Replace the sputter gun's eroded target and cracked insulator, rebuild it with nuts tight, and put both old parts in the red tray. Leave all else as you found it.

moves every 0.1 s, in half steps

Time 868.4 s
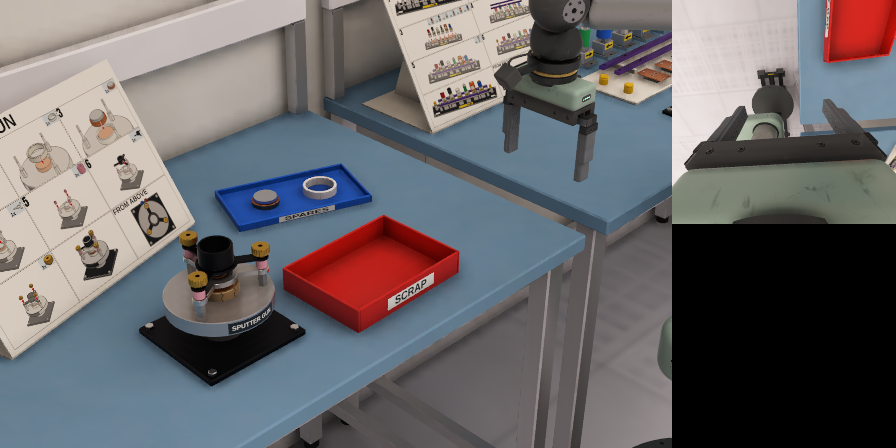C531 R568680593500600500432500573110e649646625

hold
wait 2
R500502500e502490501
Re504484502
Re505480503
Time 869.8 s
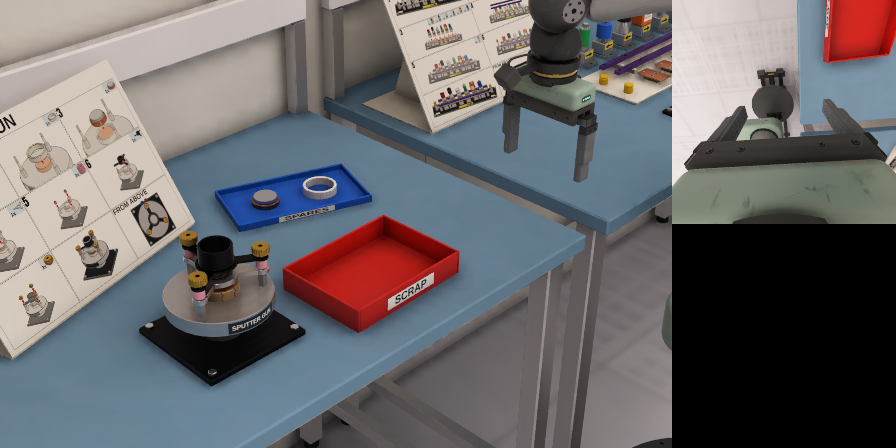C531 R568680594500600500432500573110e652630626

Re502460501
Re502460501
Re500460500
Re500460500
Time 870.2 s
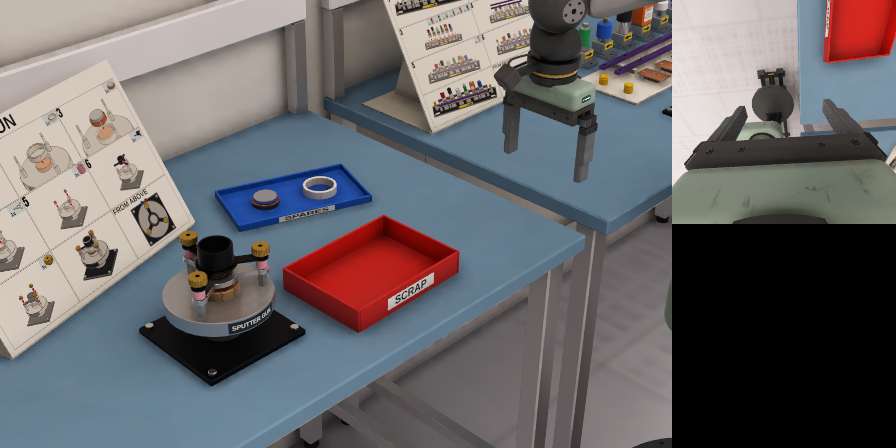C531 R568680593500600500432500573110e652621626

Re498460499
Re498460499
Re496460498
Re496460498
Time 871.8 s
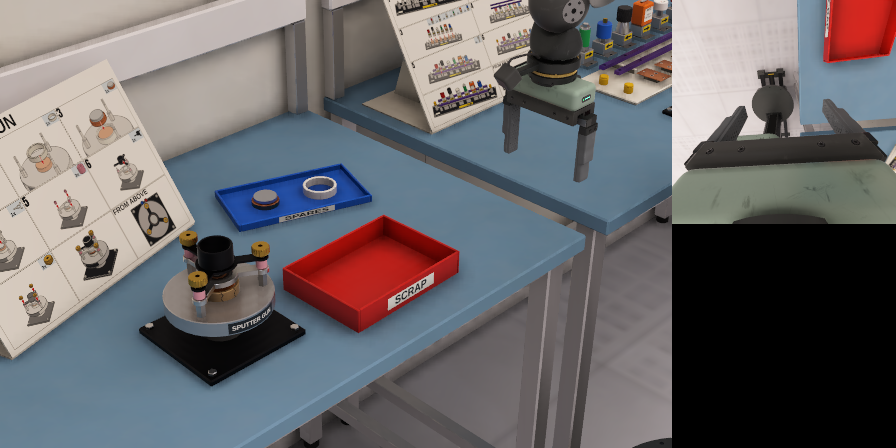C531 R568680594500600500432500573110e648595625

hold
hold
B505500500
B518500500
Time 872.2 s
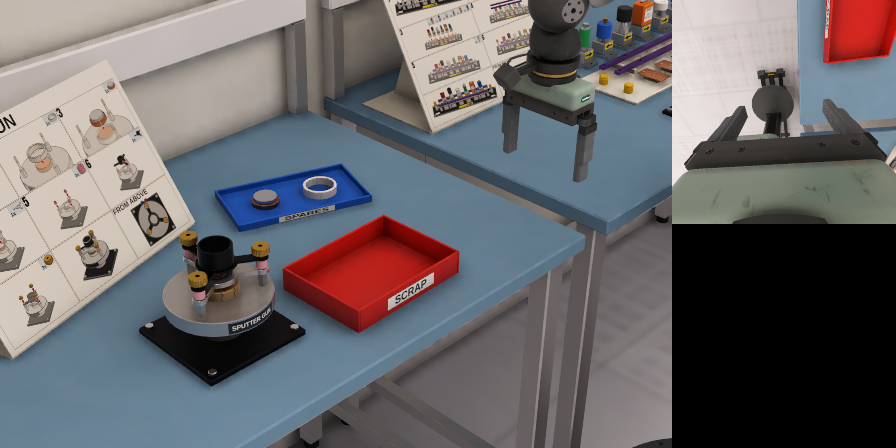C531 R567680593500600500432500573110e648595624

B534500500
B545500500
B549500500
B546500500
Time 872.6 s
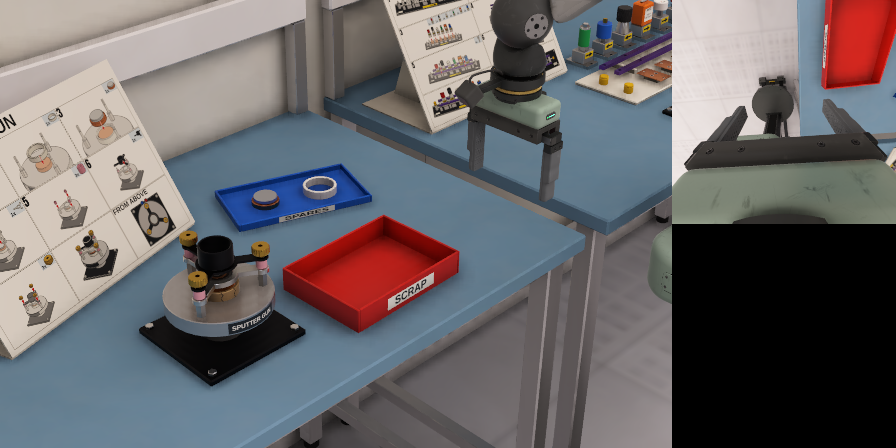C531 R552680579500600500432500573110e635595612

B536500500
hold
hold
hold
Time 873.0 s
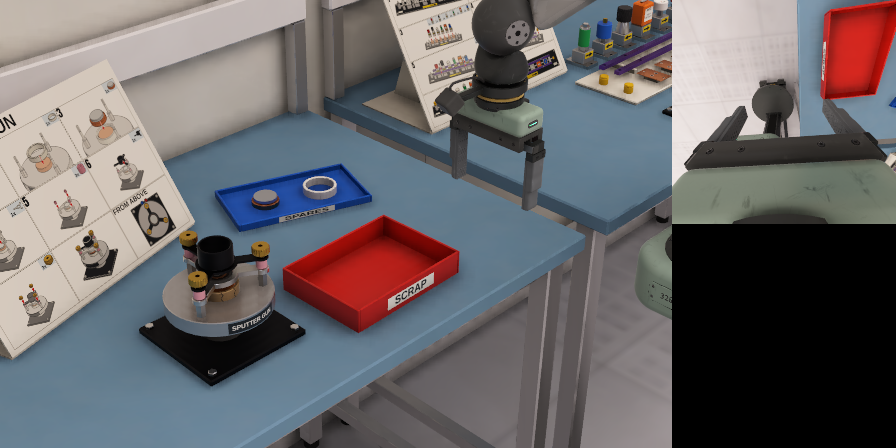C531 R548680575500600500432500573110e628595606

hold
hold
hold
hold
E499501
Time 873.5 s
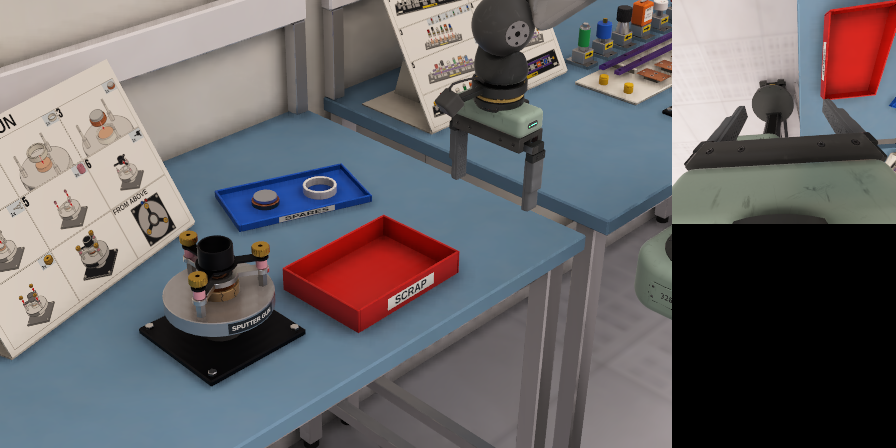C531 R547680575500600500432500573110e628595606

E483510
E455526
E424545
E404556
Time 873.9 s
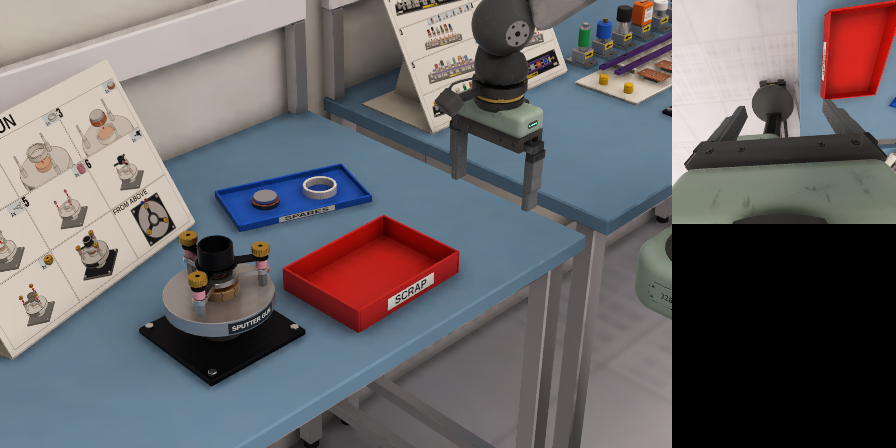C531 R547680575500600500432500573110e628595606

E404556
E426543
hold
hold
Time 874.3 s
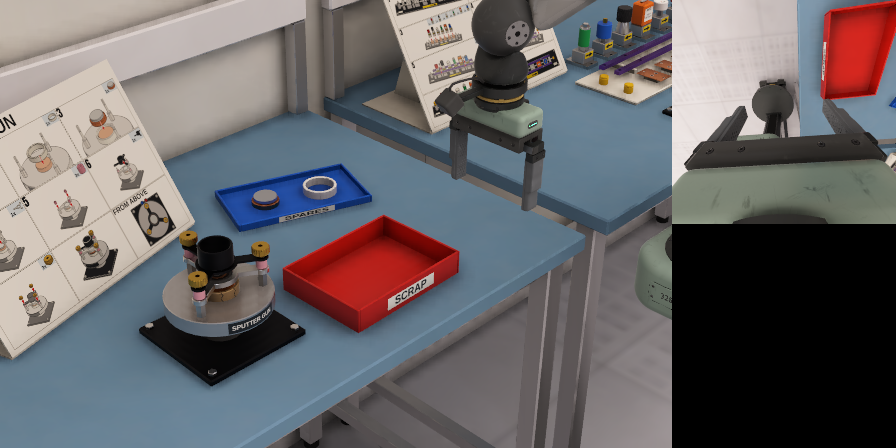C531 R547680575500600500432500573110e628595606

hold
hold
hold
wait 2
R488498500500502500500
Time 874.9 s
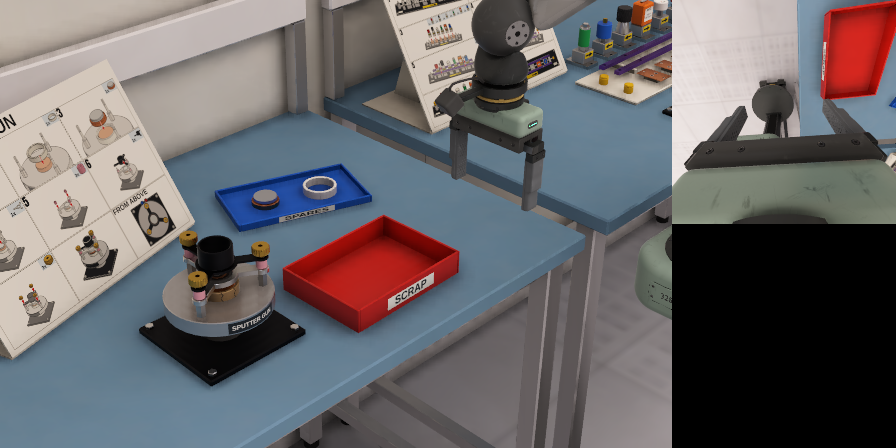C531 R547680575500600500432500573110e628595606

R470496501500504500500
R442498501498508502500
R422502504498514504500
R408504504496518504500
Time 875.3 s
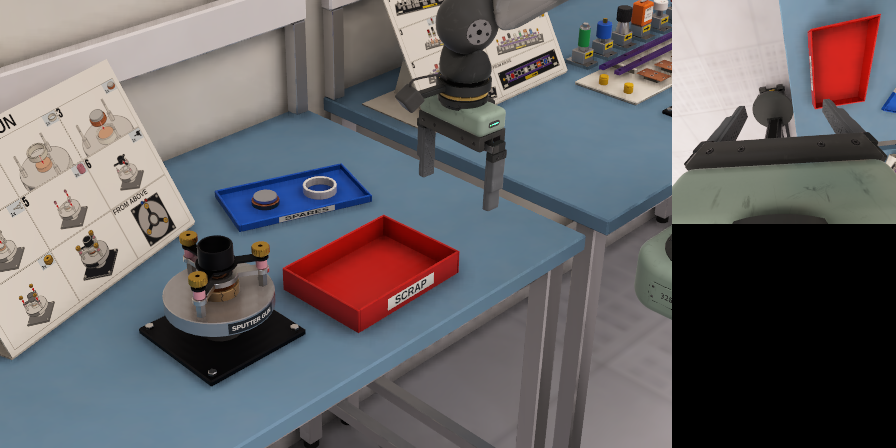C531 R533680575498600499438500579110e620597602

R402506502496518504500
R398506504496520506500
R398508504496522506500
R400508504496524506500
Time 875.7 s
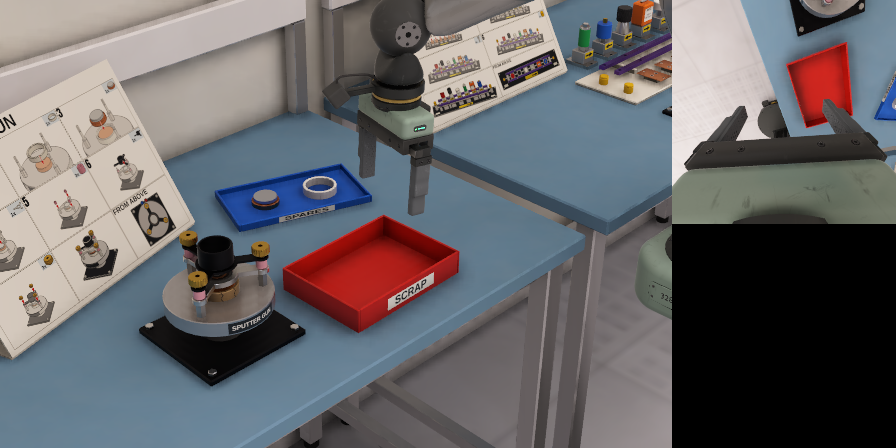C531 R514681576495600497450500586110e603604597

R398510502496526508500
R398508502498524508500
R400510504498522508500
R400512504498520508500
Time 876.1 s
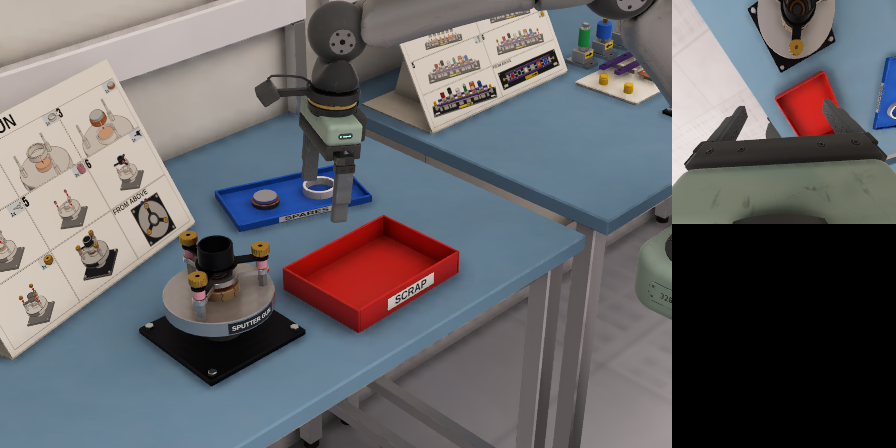C531 R488683577489599496468500595110e586614593

R402510504498520506500
R410512502498516506500
R424512502498512506500
R448510501500508504500
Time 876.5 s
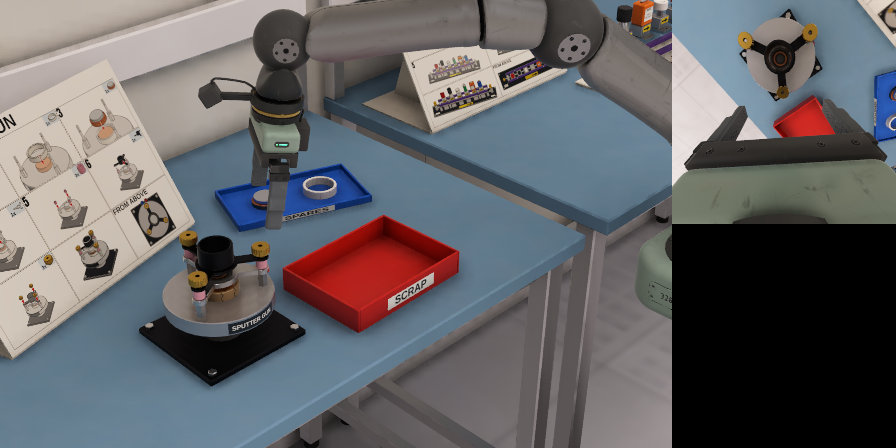C531 R470686578485599497479500598110e570630592

R470510501500504502500
R488504500
hold
hold
hold
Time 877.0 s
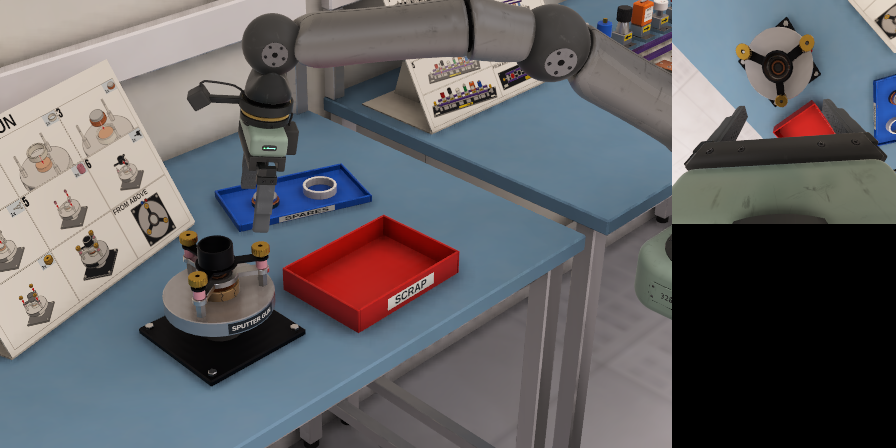C531 R468687578485599497480500598110e566635592

hold
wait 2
R500502500500504500460
R500504498500508500460
R502514496500514498460
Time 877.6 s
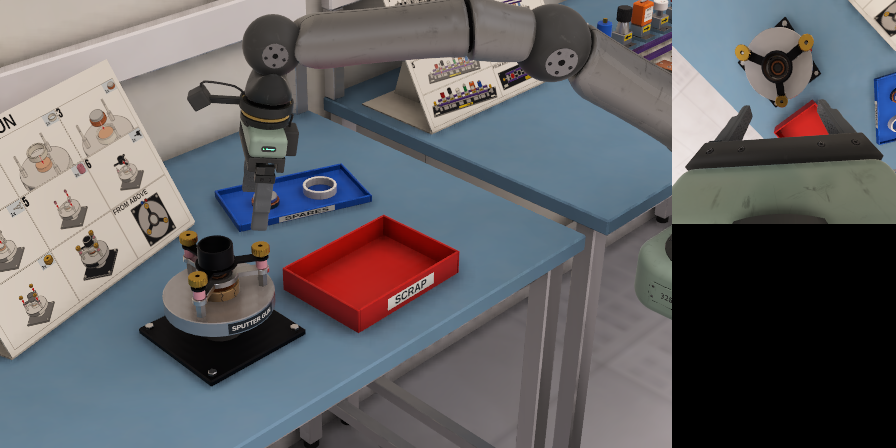C531 R468687578485599497482500598095e566635592

R504524496500522496460
R504530498500528496460
R504530498500530496500
R504532496500530496500
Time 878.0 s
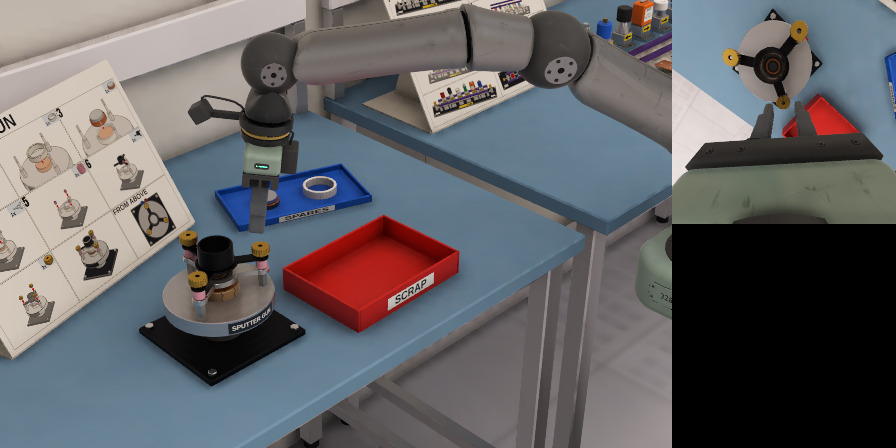C531 R469693577487599500503500600030e565637589

R502536498500530496500
R502540500500518498500
R502540500500506500500
R500528498
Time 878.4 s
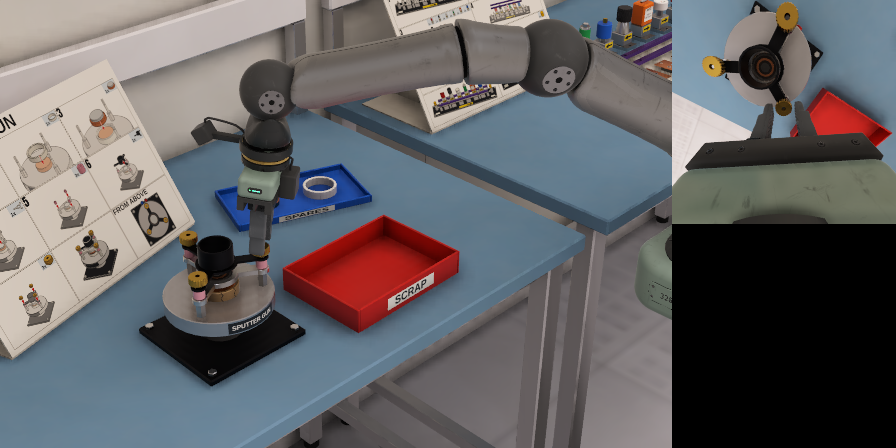C531 R469702577489599502518500598030e565638588

R500516498
R500508500
hold
hold
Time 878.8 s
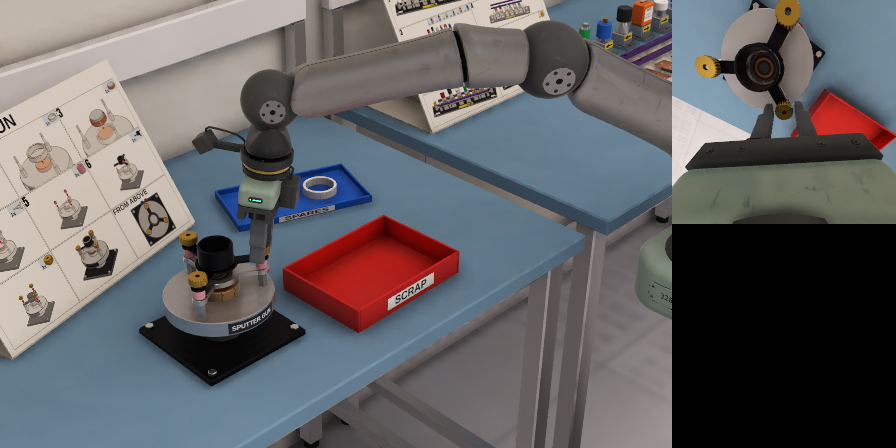C531 R469704576489599502517500598030e565639587

R500500500500500498485
hold
hold
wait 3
R500500500500484500500
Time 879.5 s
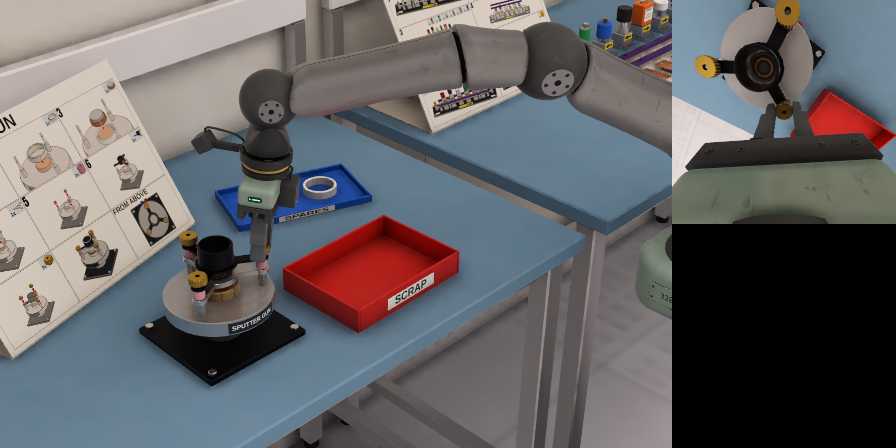C531 R469704576490599502517500598024e564639587

R500500500500468500500
R500500500500462500500
R500500500500460500500
R500500500500460500500
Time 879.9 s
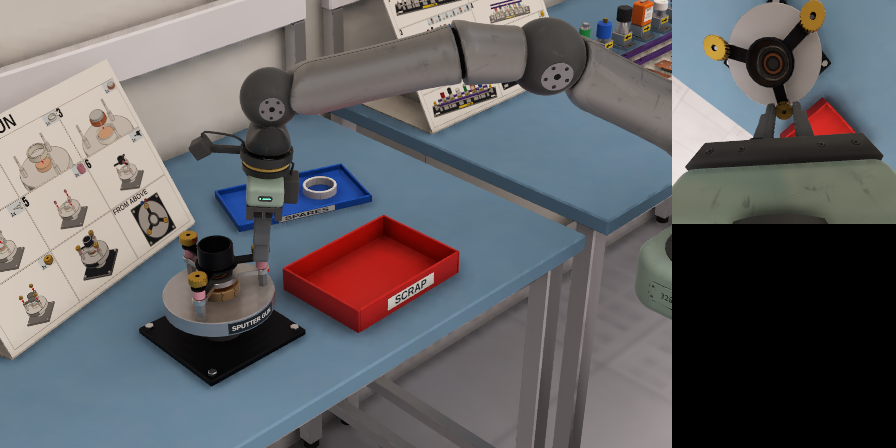C531 R469704576490599499490500600024e564638589

R500500500500462500500
R500500500500462500500
R500500500500464500510
R500500500500478500500
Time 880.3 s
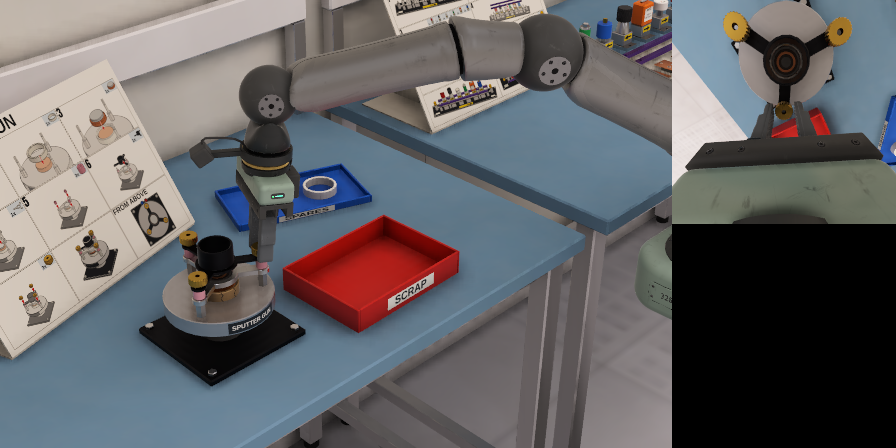C531 R469704576491599496462500593034e564638592

hold
hold
hold
R500500500500500500492
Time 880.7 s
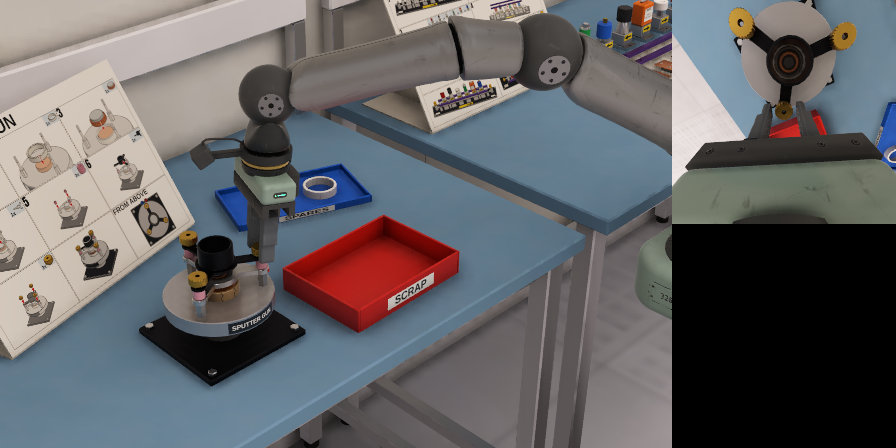C531 R469704576491599496459500591029e564638592

hold
hold
R500500500500504500500
R500500496500518500500
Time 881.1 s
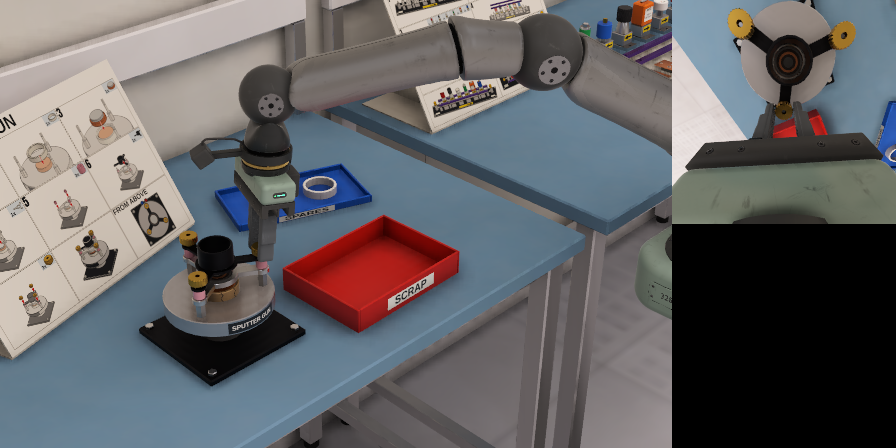C531 R469704576491599496460500592026e564638592

R498500492500528500500
R488500490500520500500
R480500488
R482500496
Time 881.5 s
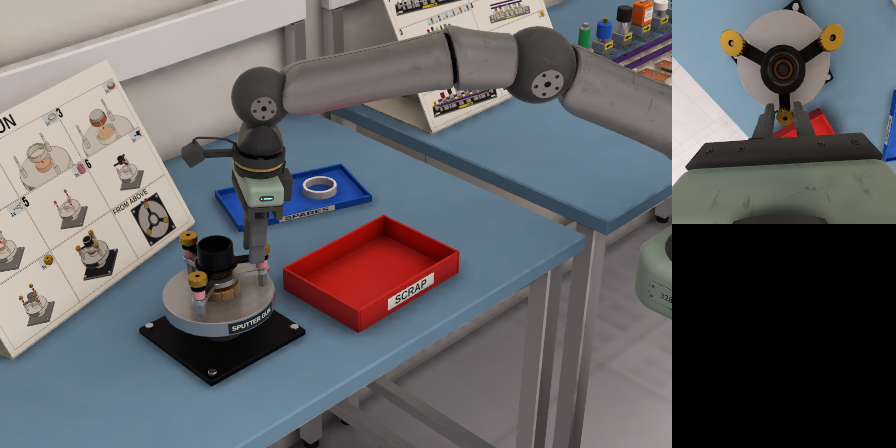C531 R466704575490600498473499596026e562642591

R494500506
R520500516
R542500517
R538498507
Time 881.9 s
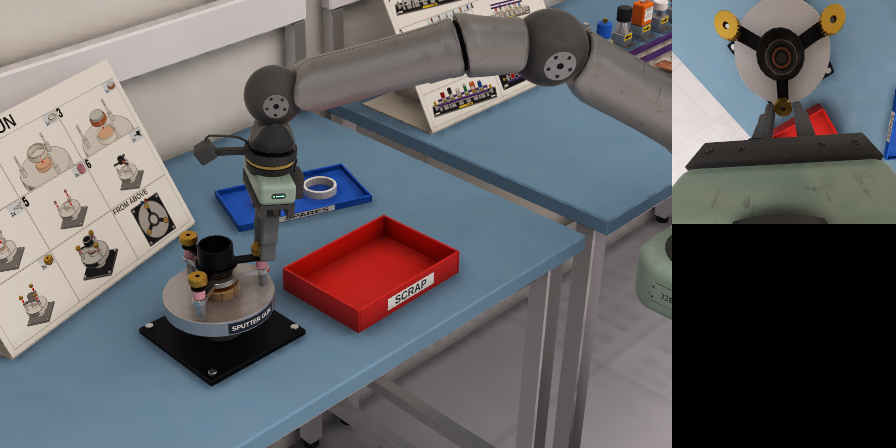C531 R470704577490599497473500596027e565636591

R512498494500500500500
R478500485
R456500483
R464502493
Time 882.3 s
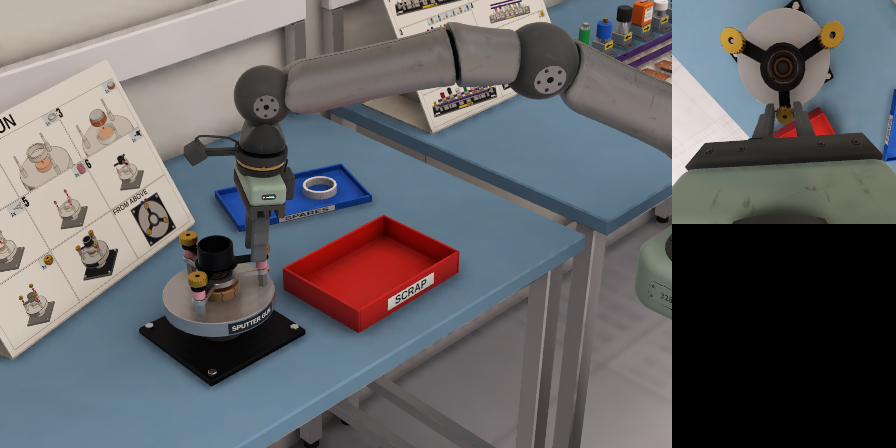C531 R466704575490599497473500596026e562641591

R488502506
R522500515
R544500517
R538498507
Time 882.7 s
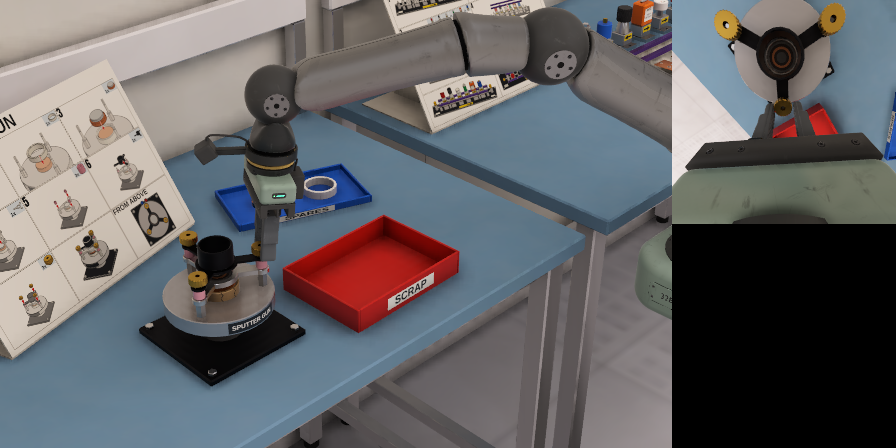C531 R470704577490599497473501596027e565636591

R512498494
R478500485
R454500483
R464500493
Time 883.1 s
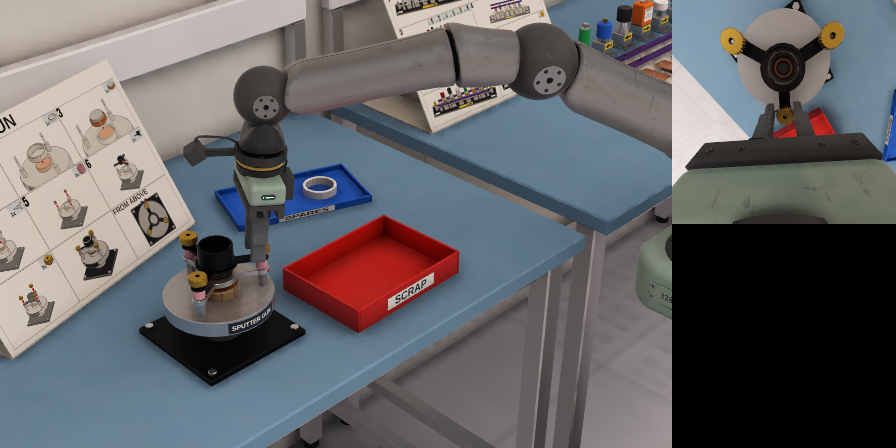C531 R466704575490599497473500596026e562641591

R490500506
R522500515
R544500517
R538498507
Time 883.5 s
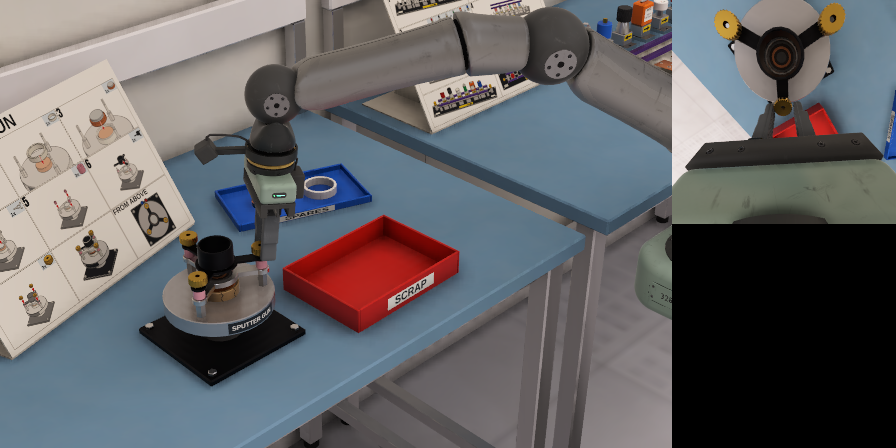C531 R472704577490599497473500596026e565636592

R512498494
R476500485
R454500483
R464502493
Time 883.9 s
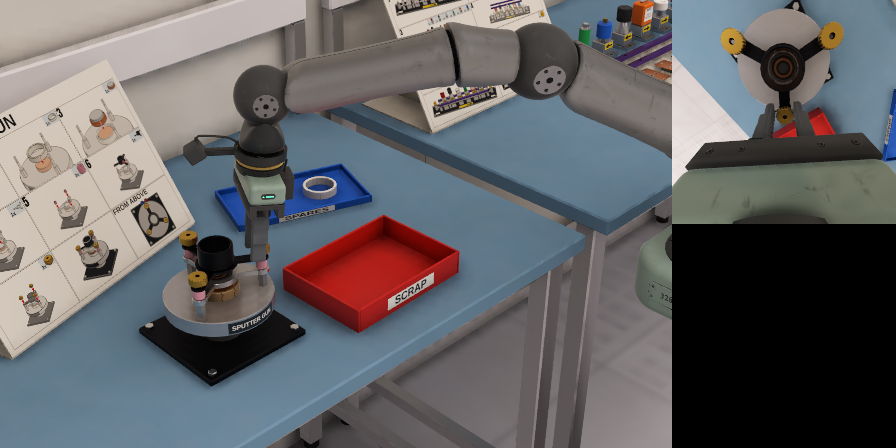C531 R466703575490599498473500596026e562641591

R490502506
R522500515
R544498517
R538498507
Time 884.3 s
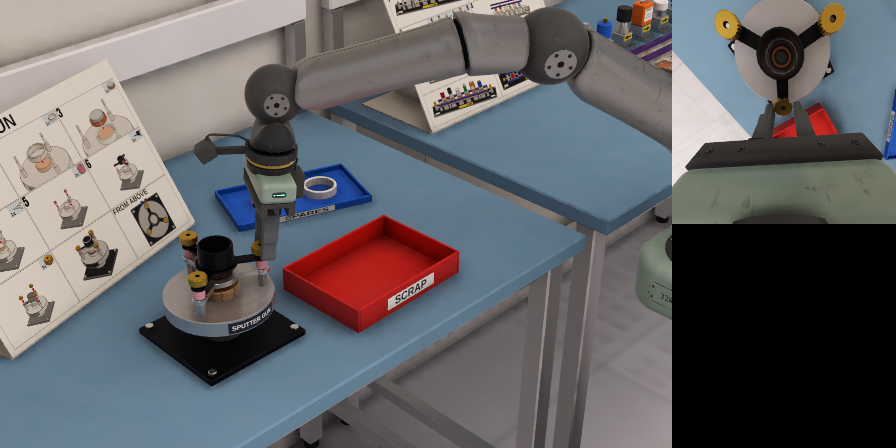C531 R472704577490599497473500596026e565636592

R512498494
R476500485
R454500483
R464502493
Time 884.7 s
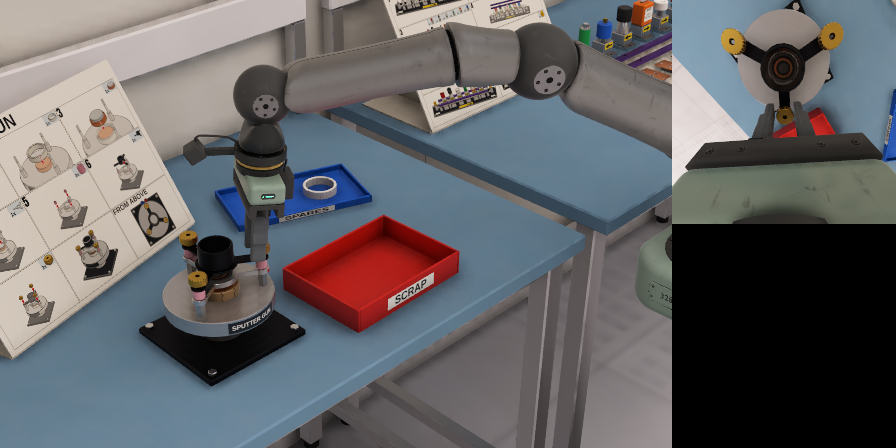C531 R467703576490599497473500596027e562641591

R490502506
R522500515
R544500517
R538498509
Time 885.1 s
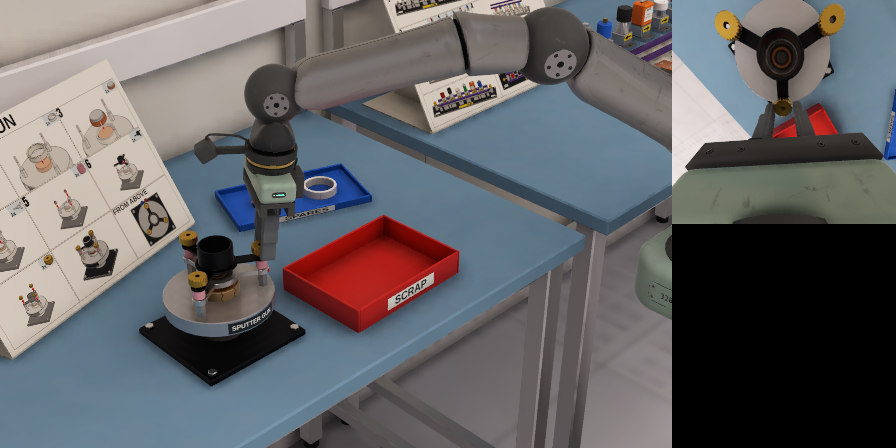C531 R471704577490599497473500596026e565636592

R512498494
R478500485
R456500483
R464502493
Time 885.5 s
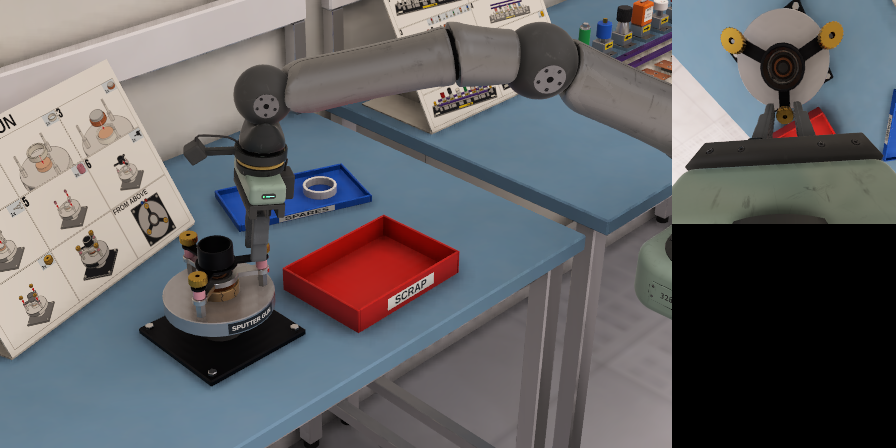C531 R466703575490599498473500596026e562641591

R488502506
R522498515
R544498517
R538498509
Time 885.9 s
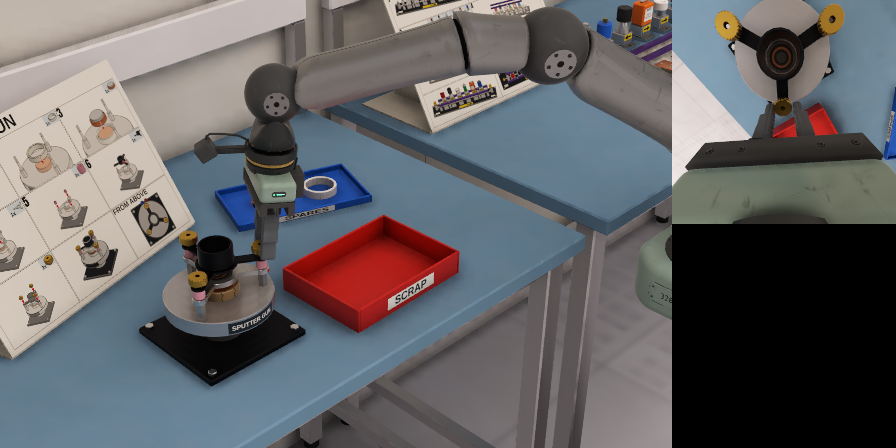C531 R472703577490599497473500596026e565636592

R516498496
R504500492
hold
hold
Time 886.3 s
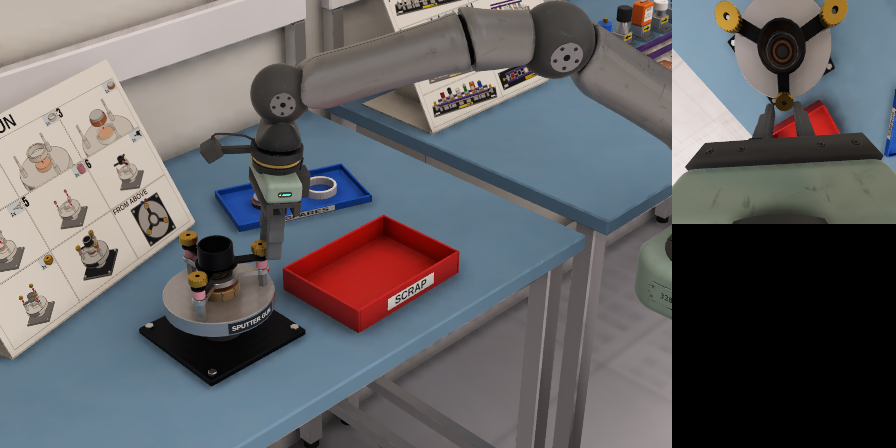C531 R472703577490599497473500596026e567633591

R476498489
R452498483
R460502491
R490502506
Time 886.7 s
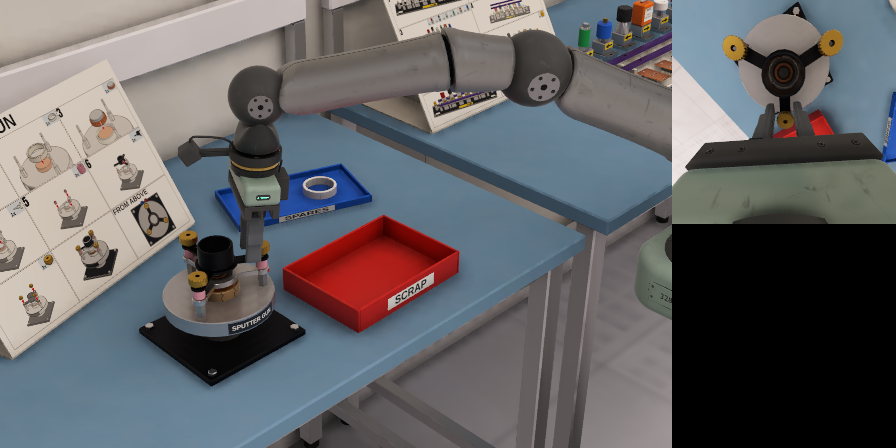C531 R465703575490599497473500596026e561643591

R522500515
R544498517
R538498507
R512498494
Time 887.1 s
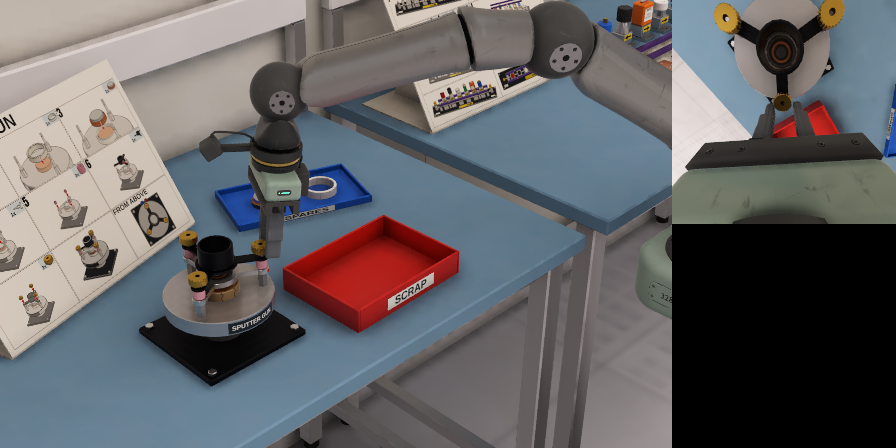C531 R472703577490599497473500596026e567634592

R478502485
R456500483
R464502493
R488502506
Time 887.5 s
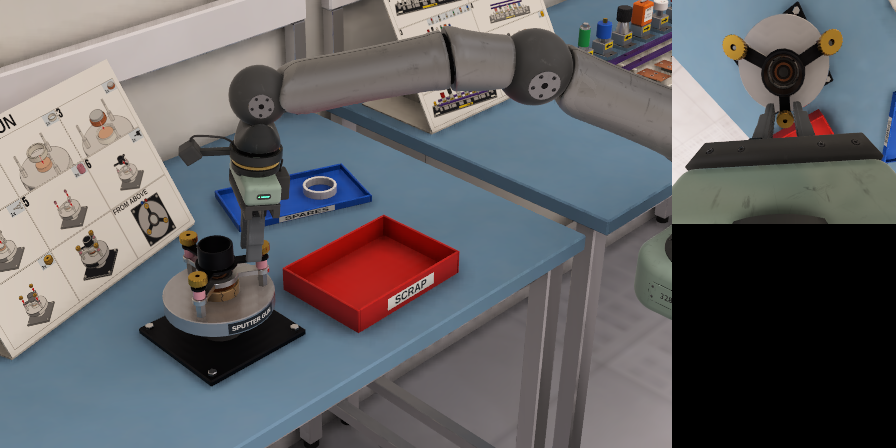C531 R466703575490599497473500596026e561643591

R522500515
R544498517
R538498507
R512498494
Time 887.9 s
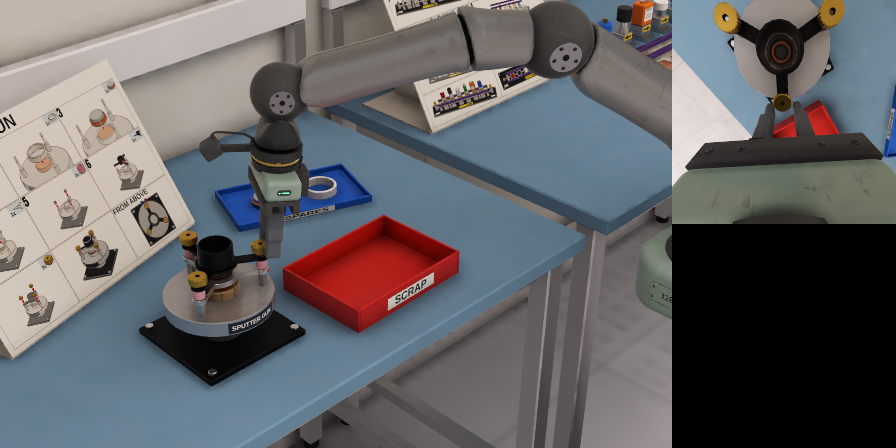C531 R472703577490599497473500596026e567634592

R478500485
R454498483
R462500493
R488502506
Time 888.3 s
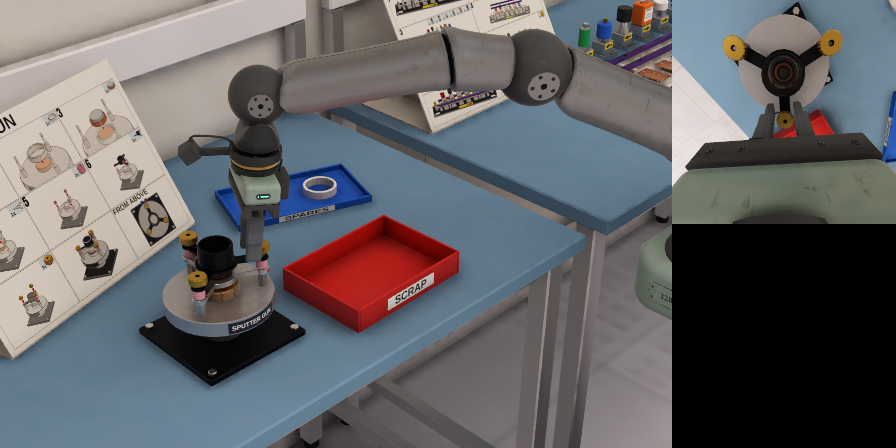C531 R465703575490599497473500596026e561643591

R522500515
R544500517
R538498509
R514498494
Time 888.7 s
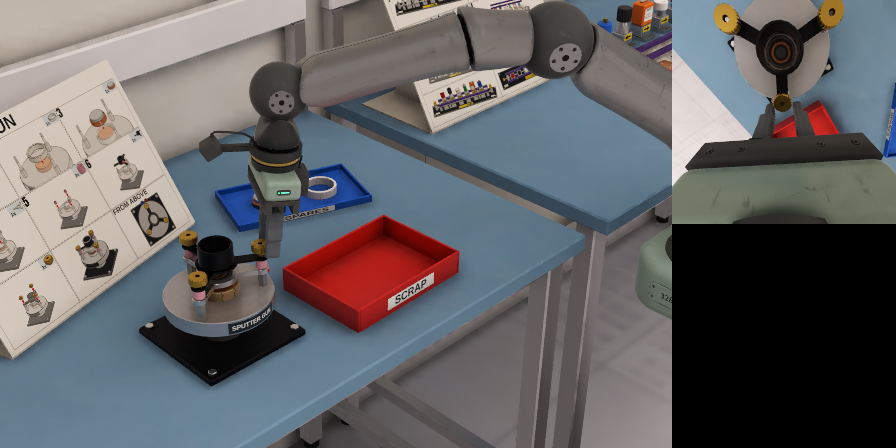C531 R472703577490599497473500596026e567634592

R478500485
R454500483
R464502493
R488502506
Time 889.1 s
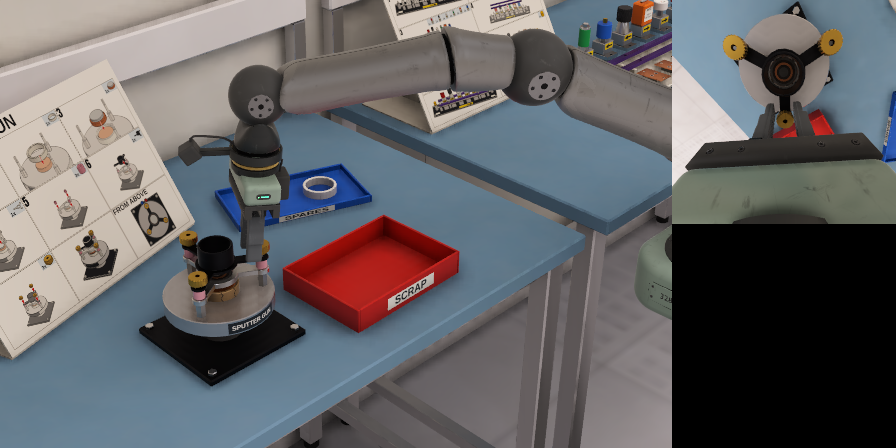C531 R466703575490600498473500596026e561643591

R522498515
R544500515
R538498507
R510500494
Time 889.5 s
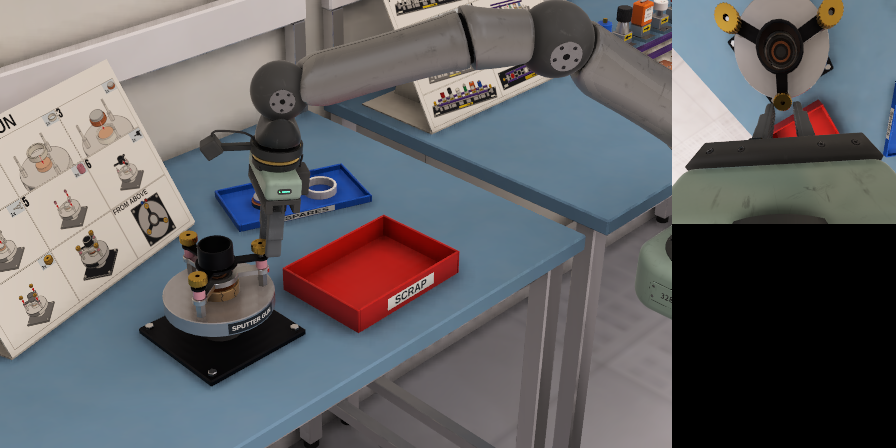C531 R472703577490599497473500596026e567633592

R476502483
R456500483
R466502493
R490500506
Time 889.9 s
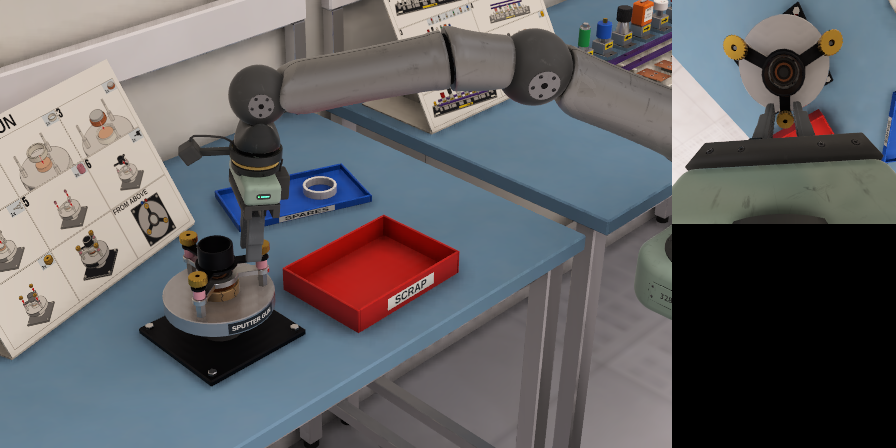C531 R466703575490599497473500596026e561643591

R522498515
R544500517
R536498507
R510500494
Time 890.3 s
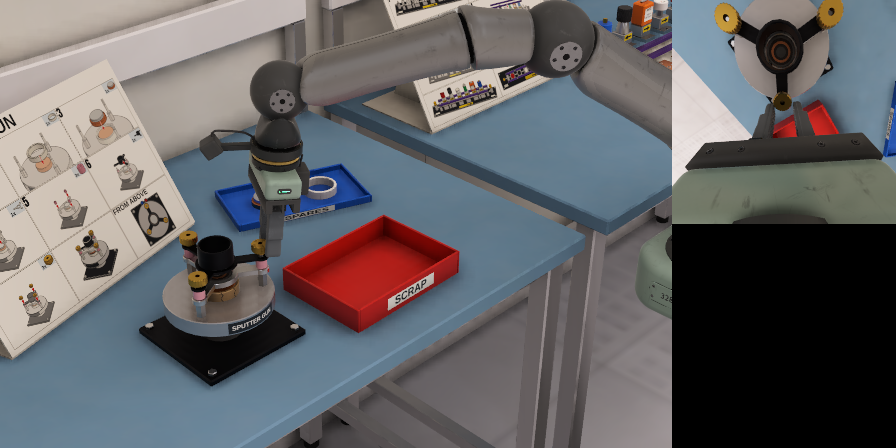C531 R472703577490599497473500596026e567634592

R478502483
R456500483
R464502493
R490500506
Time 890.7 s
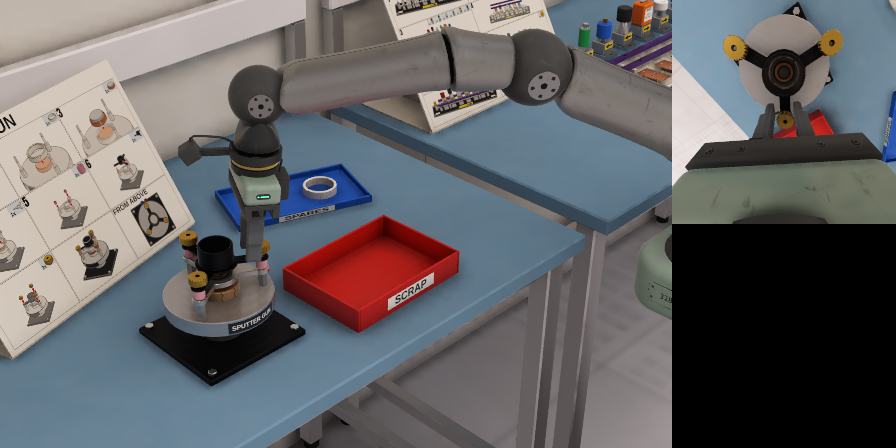C531 R466703575490599497473500596026e561643591

R522498517
R542500517
R536500507
R514500494500504500500
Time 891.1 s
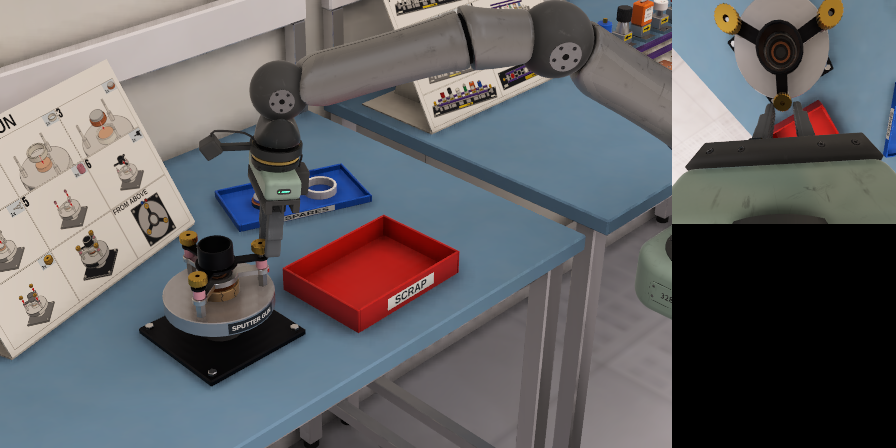C531 R472703577490599497474500596026e567634592

R492500486500516500500
R478498491500530500500
R482500496500538500500
R492502502500536500500
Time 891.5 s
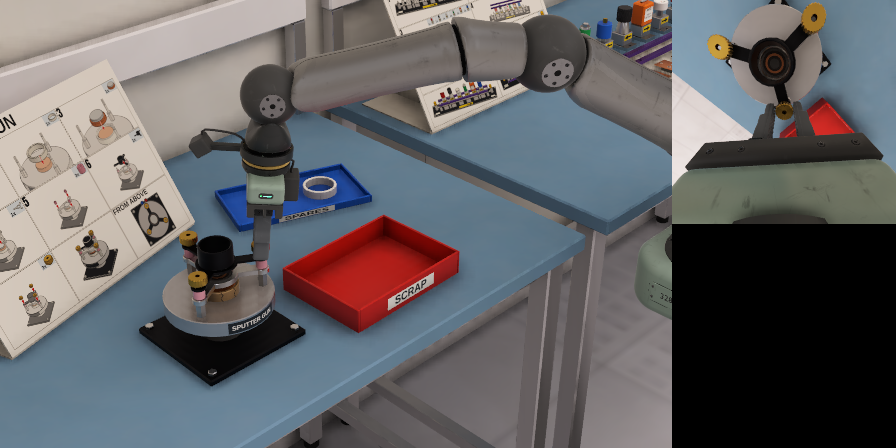C531 R469703576489599500496500600026e565638590

R498500502500522500500
hold
R500500500
R500500500500500500474
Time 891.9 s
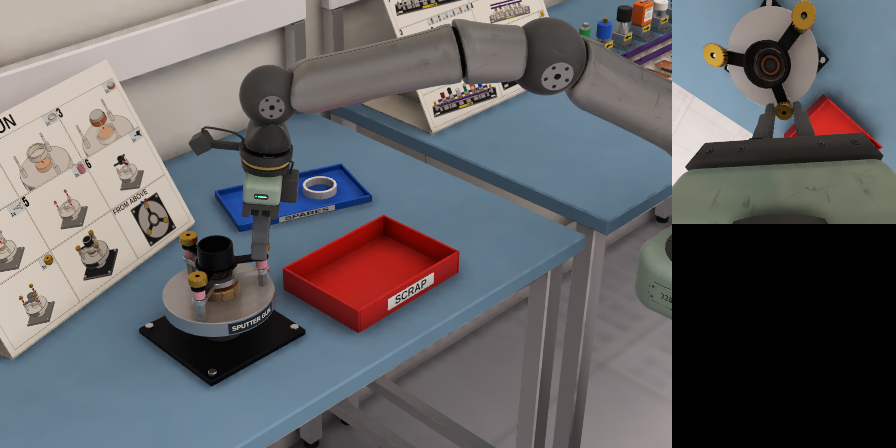C531 R469703576490599500503500600026e564638589

R500500500
hold
hold
R500500500500498500500
R500496500500484500500
